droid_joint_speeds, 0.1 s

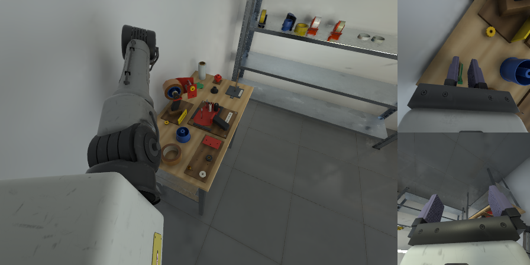R joints 102 34 -94 86 -80 87 -47, 596 -165 423, 7 10 -99, -98 -16 -8, 94. L joints 18 98 -124 120 -20 -61 14, -59 610 84, 3 59 -81, 100 -4 0, 22. Torso joints 498. Base. Head 86 54. Camera 165 73 788, 4 58 -81, 100 -7 0

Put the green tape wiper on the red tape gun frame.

[0.00, 0.00, 0.00, 0.00, 0.00, 0.00, 0.00, 0.00, 0.00, -0.10, 0.00, -0.08, 0.06, 0.00, 0.05, 0.77, 0.000, 0.000, 0.000, 0.00, 0.00, 0.00]
